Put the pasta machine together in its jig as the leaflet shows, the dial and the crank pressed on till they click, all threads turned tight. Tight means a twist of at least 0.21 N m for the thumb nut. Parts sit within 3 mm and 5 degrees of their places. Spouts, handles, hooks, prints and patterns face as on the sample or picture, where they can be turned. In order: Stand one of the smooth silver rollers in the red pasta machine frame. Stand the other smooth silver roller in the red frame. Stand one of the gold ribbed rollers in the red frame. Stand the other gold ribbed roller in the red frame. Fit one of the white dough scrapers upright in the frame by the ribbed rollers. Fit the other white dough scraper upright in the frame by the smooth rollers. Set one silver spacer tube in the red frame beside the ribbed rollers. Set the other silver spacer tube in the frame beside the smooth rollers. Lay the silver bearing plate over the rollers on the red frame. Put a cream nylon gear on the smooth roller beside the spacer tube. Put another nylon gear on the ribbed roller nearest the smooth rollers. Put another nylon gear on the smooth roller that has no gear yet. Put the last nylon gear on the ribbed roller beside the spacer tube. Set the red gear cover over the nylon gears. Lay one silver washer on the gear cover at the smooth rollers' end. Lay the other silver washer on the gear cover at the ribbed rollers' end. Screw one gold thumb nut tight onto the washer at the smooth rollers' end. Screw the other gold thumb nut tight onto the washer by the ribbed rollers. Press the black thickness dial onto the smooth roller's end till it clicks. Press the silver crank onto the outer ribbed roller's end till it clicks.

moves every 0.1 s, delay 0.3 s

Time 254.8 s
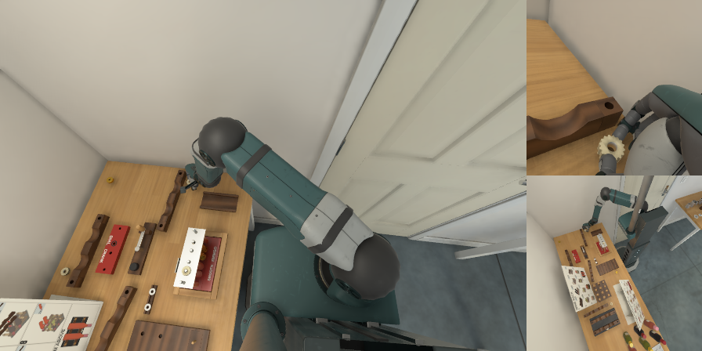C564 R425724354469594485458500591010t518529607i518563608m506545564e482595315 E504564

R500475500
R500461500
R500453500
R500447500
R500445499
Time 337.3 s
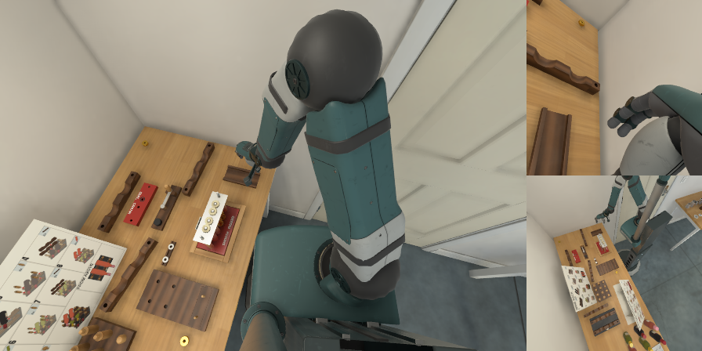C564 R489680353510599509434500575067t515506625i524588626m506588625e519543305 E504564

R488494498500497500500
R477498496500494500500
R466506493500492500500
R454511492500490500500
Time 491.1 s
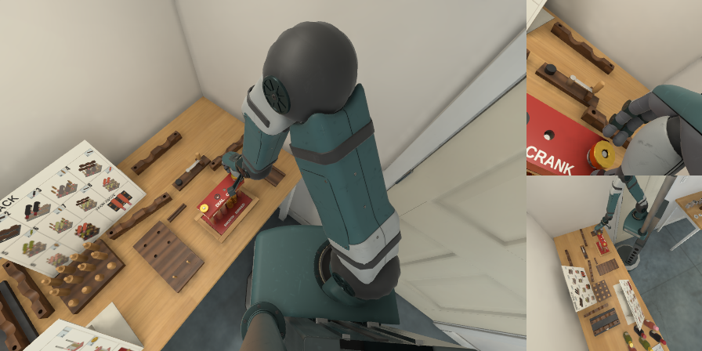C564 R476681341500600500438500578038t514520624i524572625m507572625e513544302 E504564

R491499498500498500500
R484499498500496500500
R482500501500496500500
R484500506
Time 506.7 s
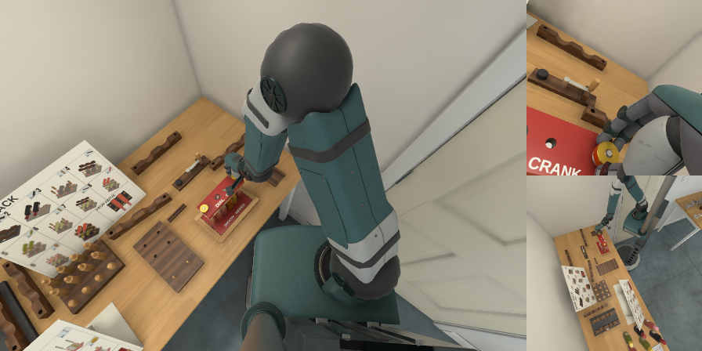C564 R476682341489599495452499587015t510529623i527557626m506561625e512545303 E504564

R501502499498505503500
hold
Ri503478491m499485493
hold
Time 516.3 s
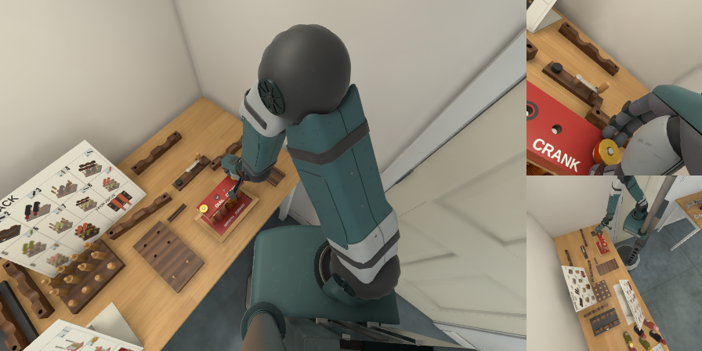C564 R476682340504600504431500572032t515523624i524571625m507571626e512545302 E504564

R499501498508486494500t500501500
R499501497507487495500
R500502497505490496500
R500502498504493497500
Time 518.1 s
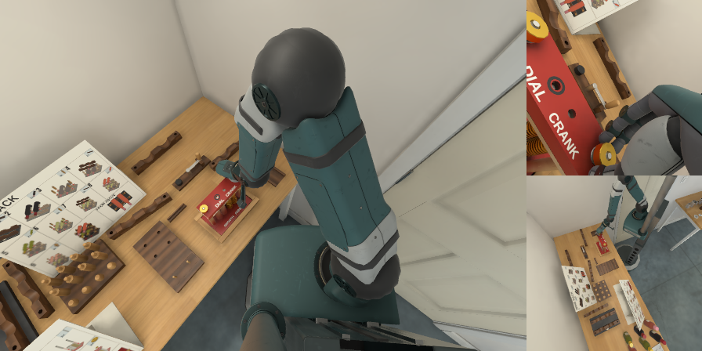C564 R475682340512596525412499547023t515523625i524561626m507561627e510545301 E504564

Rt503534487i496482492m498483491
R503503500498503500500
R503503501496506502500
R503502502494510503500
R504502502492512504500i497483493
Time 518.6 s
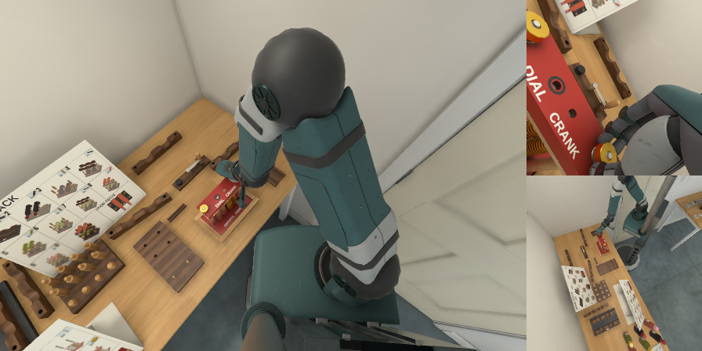C564 R475682340512596524412499548018t516527624i524559626m504560625e510545301 E504564

R504502502491514505500
R504502502491515506500
R504502502492515507500
R504502502492515507500
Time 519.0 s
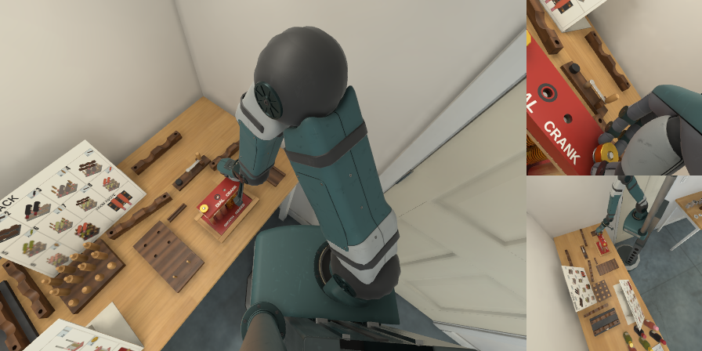C564 R476682340509599513421500561017t515527624i524559625m504560625e511544301 E504564

R504502501493516507500
R503502501493516508500
R504502500493516508500t503530488i497483493
R504502500494515509500
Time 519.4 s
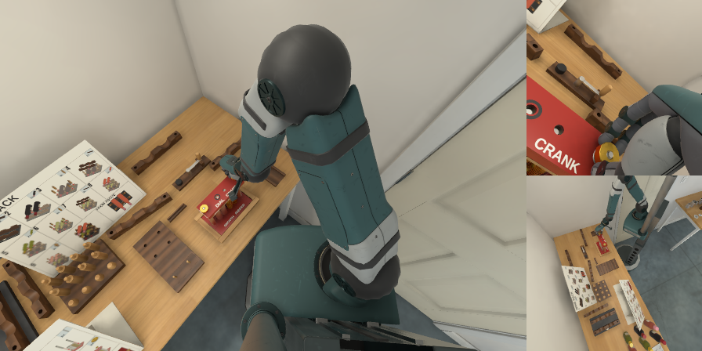C564 R476682340501600502435500576017t515527624i524559625m504560625e512545302 E504564

R503502500494515509500
R502501500495514508500
R502501500496511507500t506528489i495482492m502482492
R502501500497508505500
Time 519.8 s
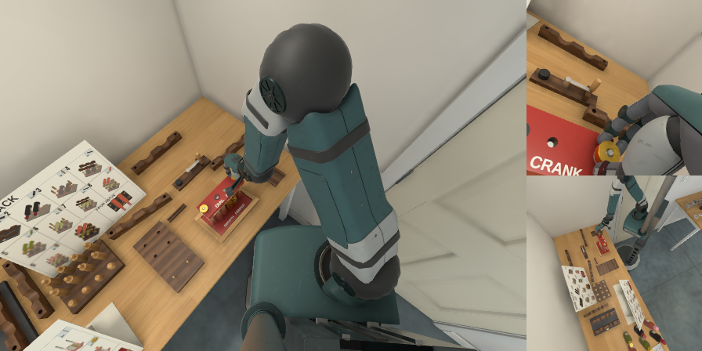C564 R476682340489599495451499587016t512529623i525559626m503560625e512545303 E504564

hold
R501502499499502501500
Rt508529489i495481492m499483492
hold
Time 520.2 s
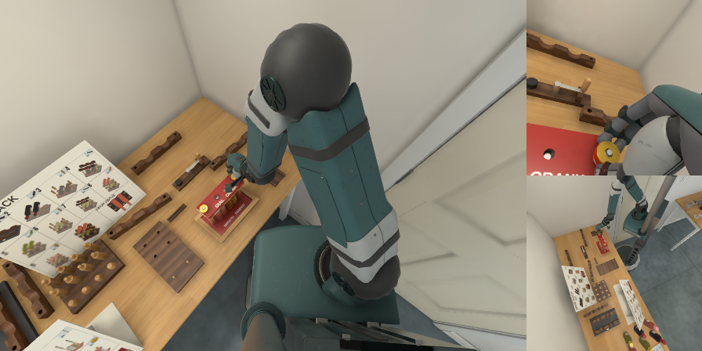C564 R476682340481598492461500592017t511528623i525559626m506561625e512545304 E504564

Rt506522493i497485494m500487495
Rt502508498i500494498m501495498
Rt500499500i501501500m501501500
Rt499497500i500503500m501503500
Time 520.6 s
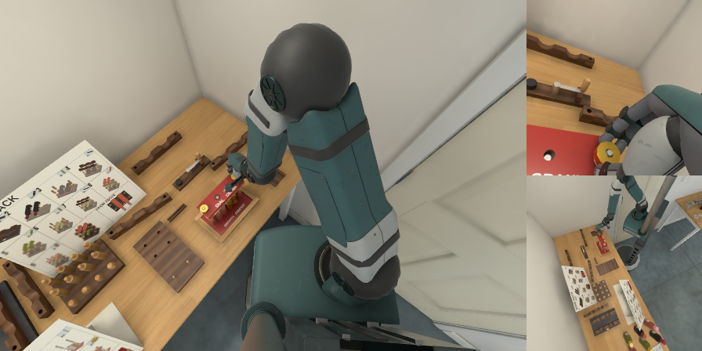C564 R476682340481598493461500592017t512528623i524560626m504560625e512545304 E504564

R500501499t500495500i500504500m501505500
R500501499t502493500i500511499m501509500
Rt503497501i499510499m501509501
Rt503500501i499506499m501508500
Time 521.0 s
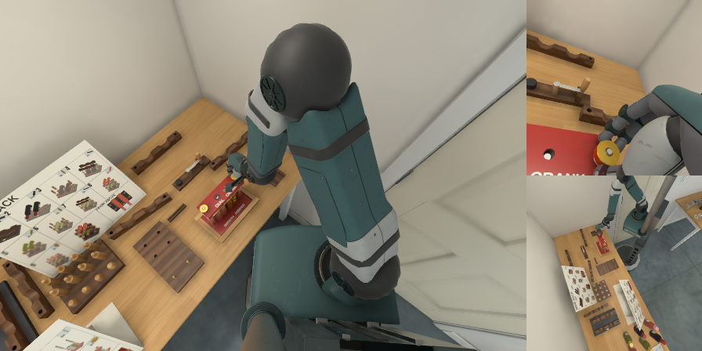C564 R476682340481598492462500592024t511525623i525563626m506564625e512546304 E504564

Ri499500500
Rm500503500
Rt501504500i499500500
Rt501511498i499497499m499495499
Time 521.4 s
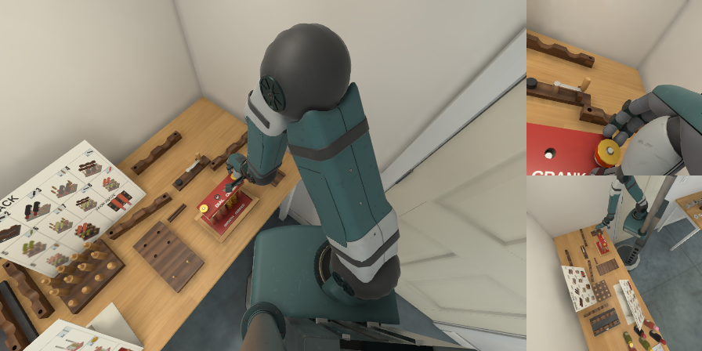C564 R476682340481598492462500592036t514522624i524572625m507573625e512546304 E504564

Rt502518495i499493498m499491498
Rt502517495i499492498m500490498
Rt500493501i501502501m500501501
R499499502501499499500t499490502i501504502m501504502
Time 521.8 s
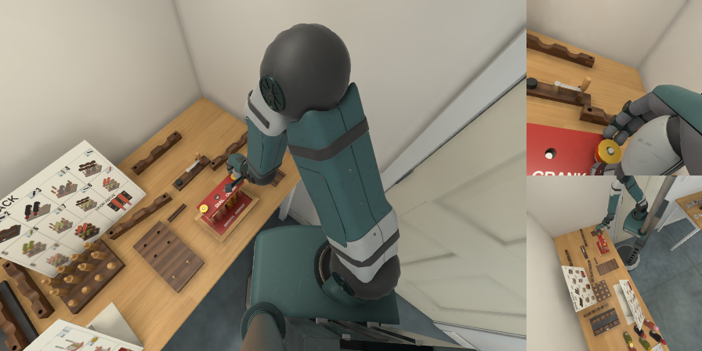C564 R476683340481598492462500592024t515529623i523568624m506570624e512546304 E504564

R499499501501496497500t499490502i501504502
R499500500502493495500t500496501i500502500m500502501
R499500499504489493500t500501500i500500499
R499500499505487492500
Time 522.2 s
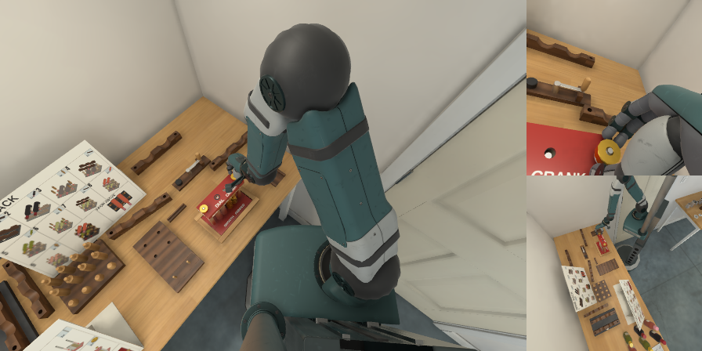C564 R476682340483598492460500592033t515522625i524571626m507570625e512545304 E504564

R499500499505486492500
R499500499506486492500
R499500499506486492500
R499500499506486493500
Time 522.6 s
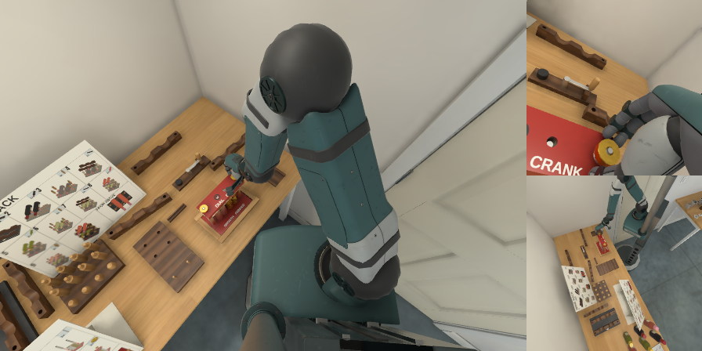C564 R476682340494600497445500583033t515523625i524571625m506571625e512545303 E504564

R499500498507486493500
R499500498507486493500m500499500
R499501498507486493500
R499501498508486494500
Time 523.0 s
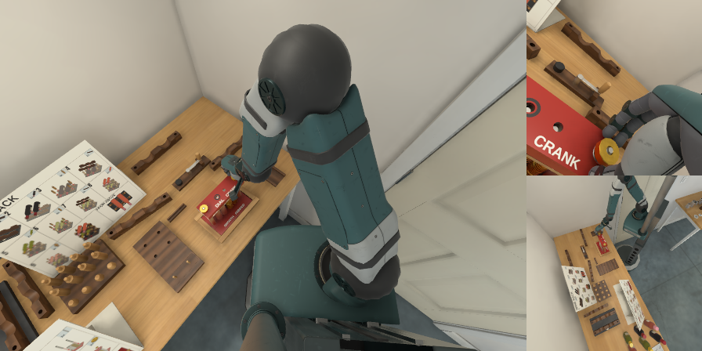C564 R476682340505600506429500570033t515523625i524571625m506571626e511545302 E504564

R499501497508487494500i500500501
R499501497506489495500
R500502498505492496500
R500502499503495498500
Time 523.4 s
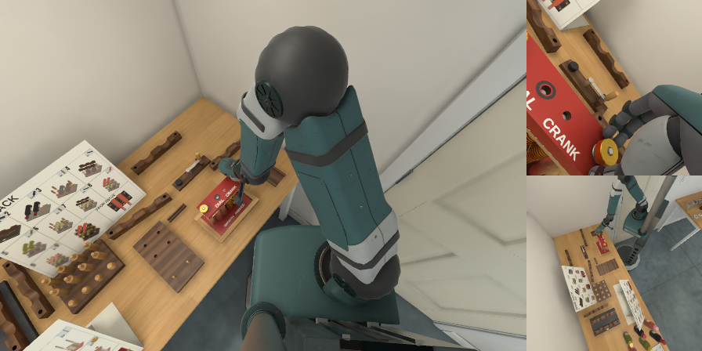C564 R476682340511598518416499555032t515523625i524570625m506570626e510545301 E504564

hold
R501502499500499499500
hold
hold
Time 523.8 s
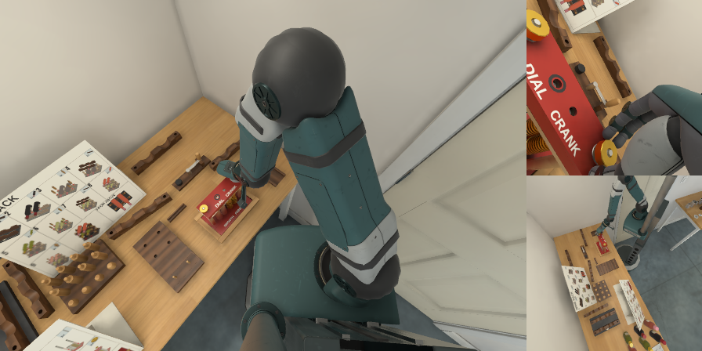C564 R476682340513596524412499548032t515523625i523570625m506570626e510545301 E504564

Rt500506500i501494500m500494500
hold
Rt500506500i500494500m500494500
R501503500t500501500i500493500m500494500
Ri500493499m500499499
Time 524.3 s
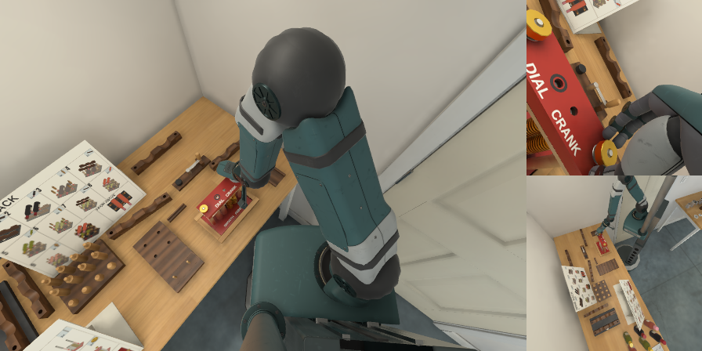C564 R476682340513596525412499547027t515526625i524568626m506567626e510545301 E504564

Ri500492499m500500499
Rt501508498i500495498m500496498
Rt502521494i499491497m500490497
Rt503531488i497485494m499485494
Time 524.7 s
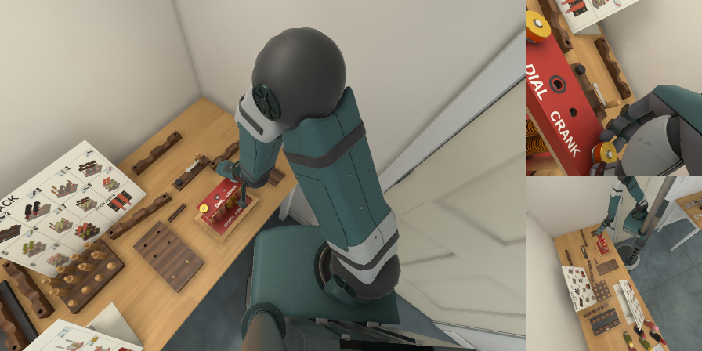C564 R476682340513596525412499547023t515526625i524563626m506563626e510545301 E504564

Rt504534486i497483494m499484493
R502502500498502500500
R502502500497505501500
R502502501495508503500i497483494
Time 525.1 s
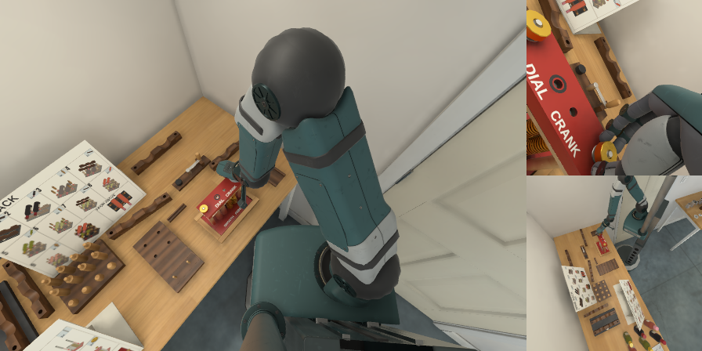C564 R476682340513596525412499547018t514529624i524562625m506562625e510545301 E504564

R502502501493511504500
R502502502492513505500
R502502502491514505500
R502501501491515506500
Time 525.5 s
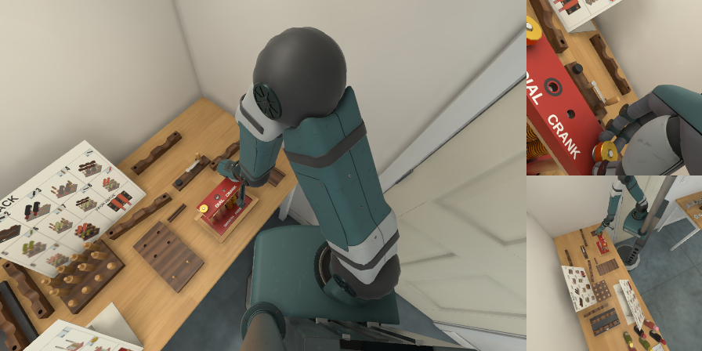C564 R476682340511598518417499555018t513529624i524562625m506562625e510545301 E504564

R502501501492515507500t509532487
R502502501493515507500
R503502501493515508500t511532487m499483492
R503502501493516508500
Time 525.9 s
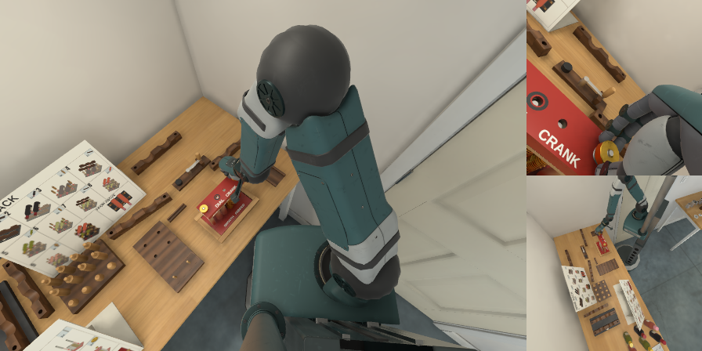C564 R476682340505600505429500570017t510529624i524561625m507562625e511544302 E504564

R503502501493516508500
R503502500494515508500t513532487
R503502500494514509500
R502502500495513508500
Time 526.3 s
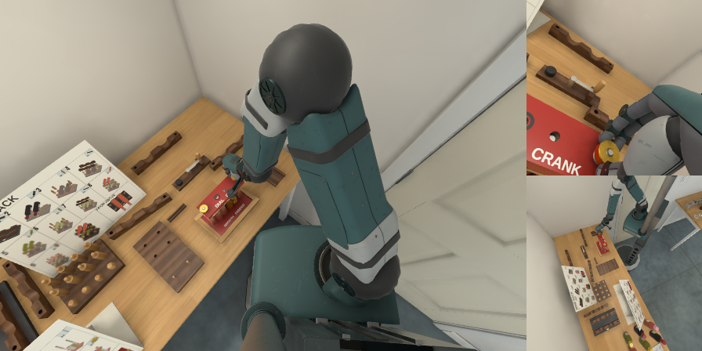C564 R476682340494600497445499583017t510530624i524561625m507562625e512545303 E504564

R502502499496510506500
R501502499497507504500t515532487m498482492
hold
hold
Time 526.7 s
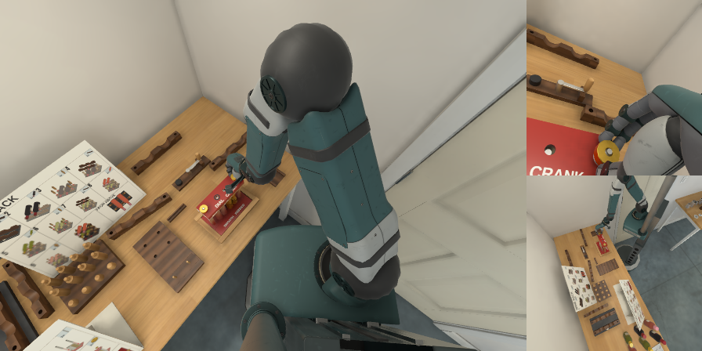C564 R476682340483598493459500591017t510530624i525561626m507563625e512545303 E504564

Rt512525491i497487495m499486494
Rt504509498i499496498m500495498
Rt500499500i500501500m500501500
Rt500497500i500503500m500503500
Rt501495500i500505500m500504500
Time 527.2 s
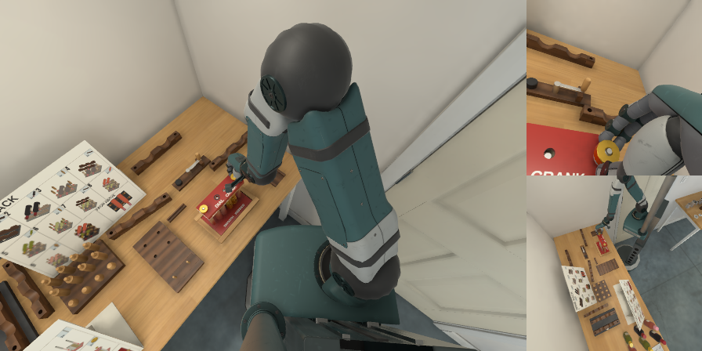C564 R476682340481598492461500592018t510530624i525562626m507563625e512545304 E504564

Rt504493500i499509500m500507500
Rt505495501i499506500m499508501
R501501501t504498501
Rt502501500m499504500
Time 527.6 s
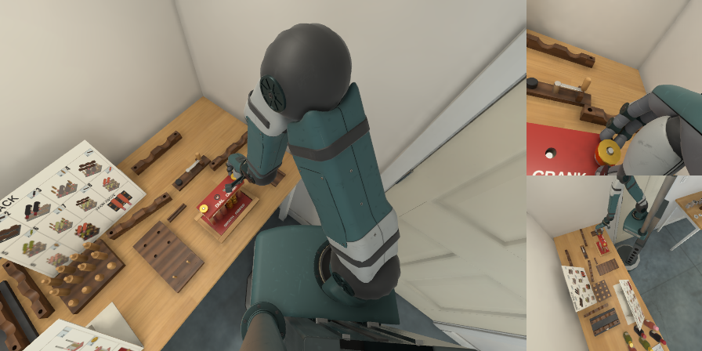C564 R476682340481598492462500592029t511524624i525568626m507568625e512545304 E504564

R500500500i500499500m500503500
Rt501501500
Rm500497500
Rm500496500
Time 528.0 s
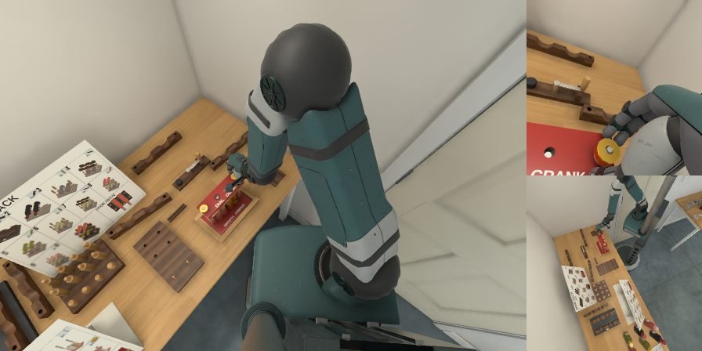C564 R476682340481598492462500593034t514523624i524570626m506574625e512546304 E504564

R500500500500499500500m500495500
R499500500501497498500
R499500499502494496500m501496500
R499500499503491494500
R498500499504488493500m501496499
R498500499505486492500
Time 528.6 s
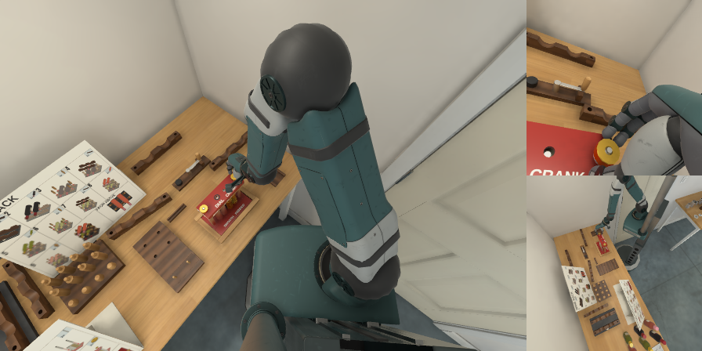C564 R476682340484598493458500591033t515523624i524570626m506572626e512545304 E504564

R497500498506485492500
R497500497506485492500
R497500497506485492500
R497500497506485492500t499500500m500500499
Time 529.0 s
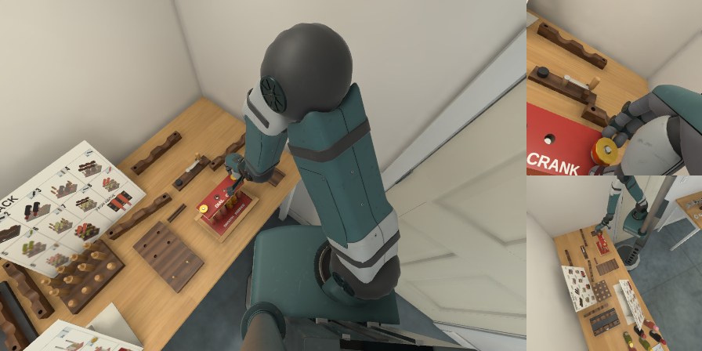C564 R477683340496600498443500582032t516523625i524570626m506570626e512545303 E504564

R498500498507485493500m500502500
R499501498507486494500
R499501498508486494500
R499501498508486494500i500501500
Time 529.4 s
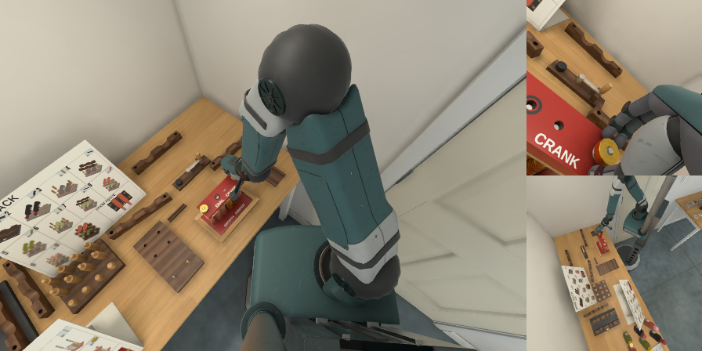C564 R476682340506600507427500568031t515523624i524570626m507569625e511545302 E504564

R500502498507487494500
R500502498505490495500
R500502498504493497500i501501500
R500502498502496498500
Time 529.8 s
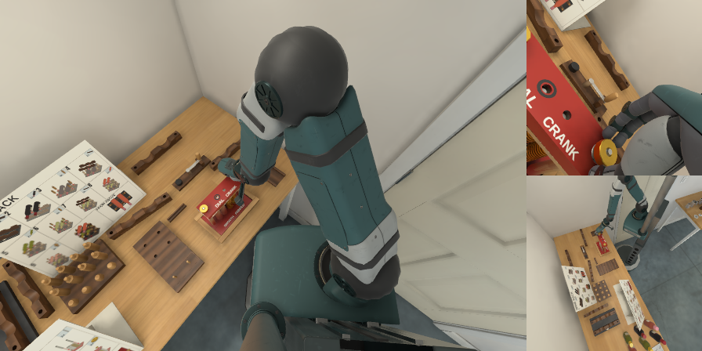C564 R476682340512597520415499553032t515523624i523570625m507570625e510545301 E504564

hold
hold
hold
Rt500505500i501496500m500496500
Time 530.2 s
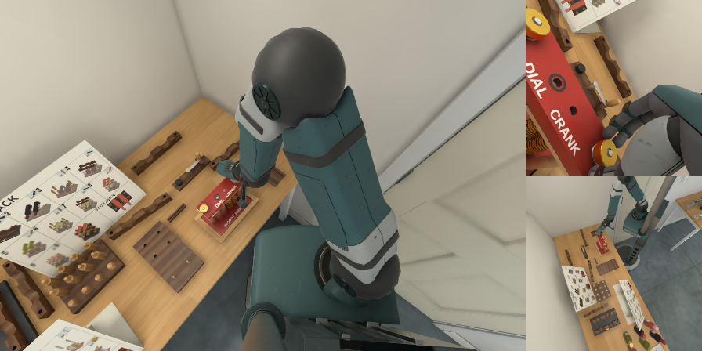C564 R476682340513596524412500547032t515523624i523570625m507570625e510545301 E504564

hold
Rt500505500i500496500m500496500
Rt500500499i500496500m500496500
Rt500500499i500496500m500496500
Ri500495500m500495500
Rt500499500i500495500m500501500
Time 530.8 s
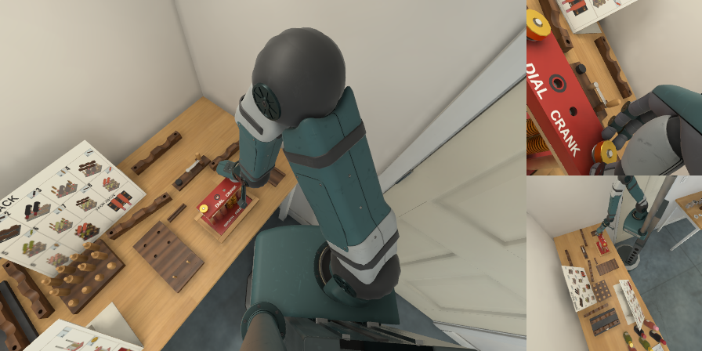C564 R476682340513596524412500547025t515527625i524568625m507566625e510545301 E504564

Ri500495500
Ri500494500
Ri500494500
Rt500501500i500498499m500499500
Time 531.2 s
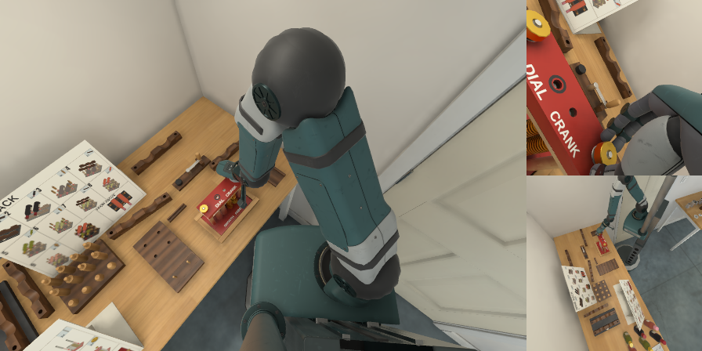C564 R476682340513596525412500547024t515525624i524564626m507564625e510545301 E504564

Rt501513497i499493497m499494498
Rt502525492i498488495m499489495
Rt503531489i497484494m499486494
R502502501499502500500
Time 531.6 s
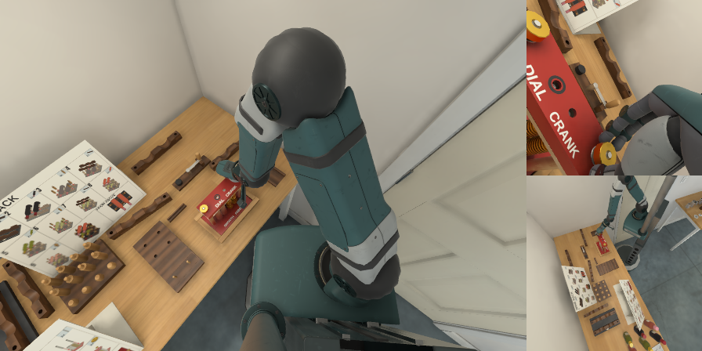C564 R476682340513596525412500547023t515525624i524562626m507564625e510545301 E504564

R502502501497504501500t503529489i498483494m499486494
R502502502495508503500i498483494
R502502502493511504500
R502502502492513505500
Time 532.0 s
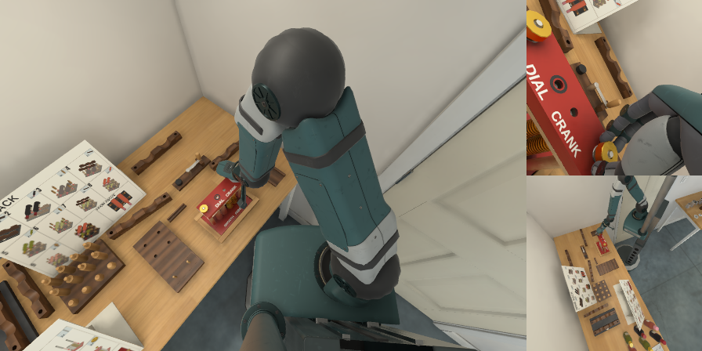C564 R476682340513596523413500548018t515529624i523561625m506563624e510545301 E504564

R502501502492514506500
R503501502492515507500
R503502502492515507500
R502501502492515507500
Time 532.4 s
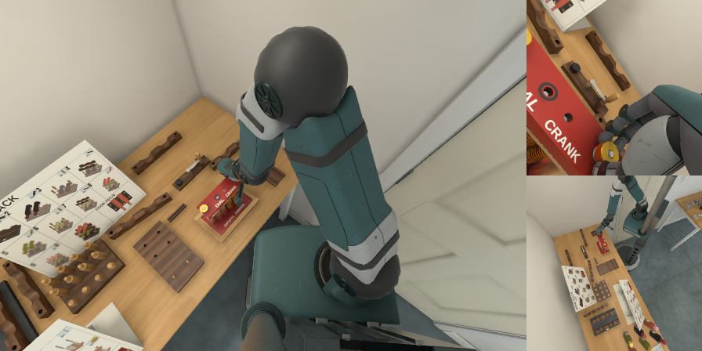C564 R476682340509599513421500561018t513529624i524560625m506563624e511544301 E504564

R503501502493515507500t509528489
R503501502494515508500
R503501502494515508500
R503501502494515509500t512528489m500485493
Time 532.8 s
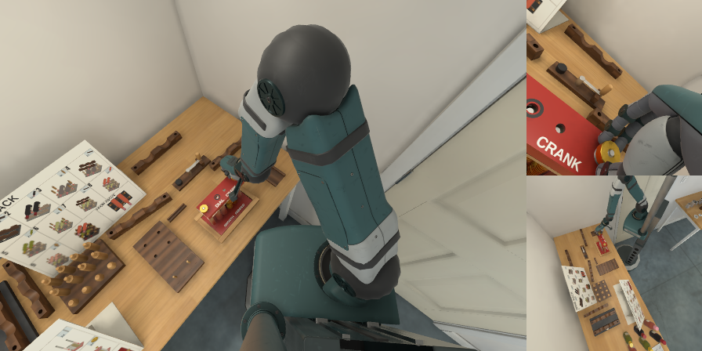C564 R476682340501600501435500576016t510530623i525559625m505563624e512545302 E504564

R504501502495515509500
R503501501495513507500t514528489
R503501501496510506500
R503501501498506504500t515527489i495484493
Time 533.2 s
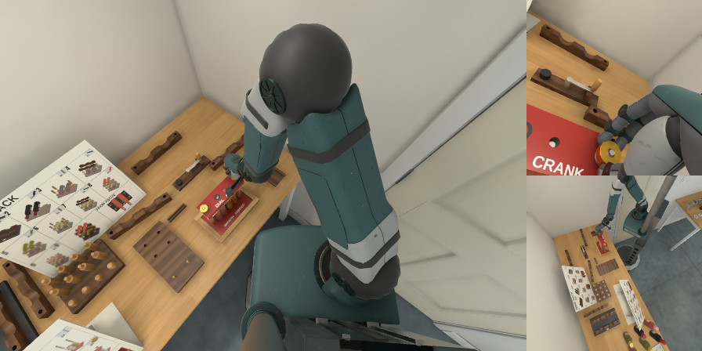C564 R476682340489599494451499587016t508531623i525559625m506563624e512545303 E504564

R502501501499503502500
Rt516527489i495483493
hold
hold
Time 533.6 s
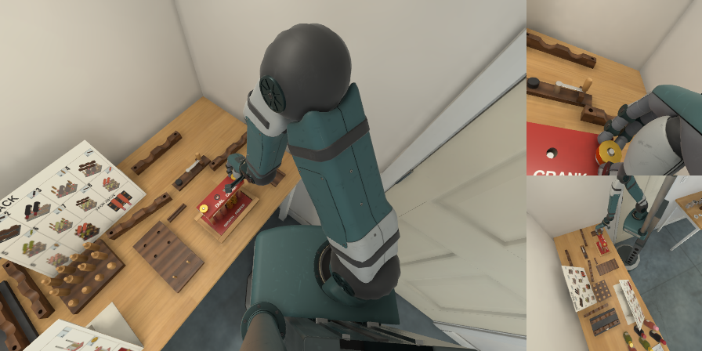C564 R476682340481598492461500592016t509531623i525560625m506564624e512545304 E504564

Rt508515496i498491497m500492498
Rt499500500i500499500m500499500
Rt499498500i500502500m500502500
Rt500496500i500504500m500504500
Rt502495500i500509499m500507500
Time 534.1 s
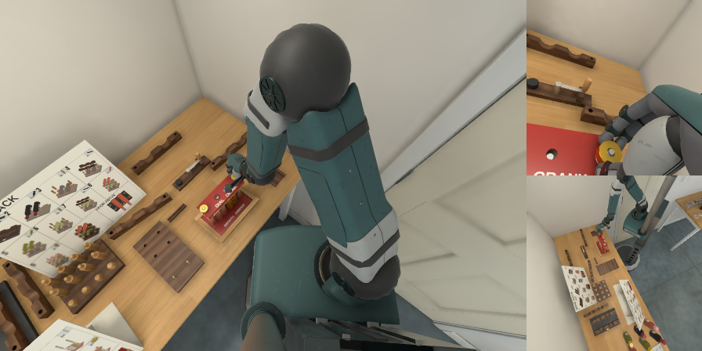C564 R476682340481598492461500592018t510529623i524561626m506564624e512545304 E504564

Rt504495501i499509499m500507501
Rt504497501i499505500m500503501
Rt503499501m501499501
Ri500499500
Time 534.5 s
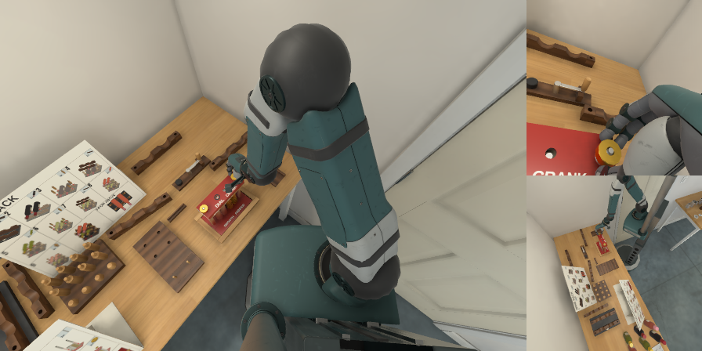C564 R476682340481598492462500592029t511525623i525568625m506570624e512546304 E504564

Rt501501500
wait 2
R500493500t501500500
R500487500500498499500
R500486500502495497500
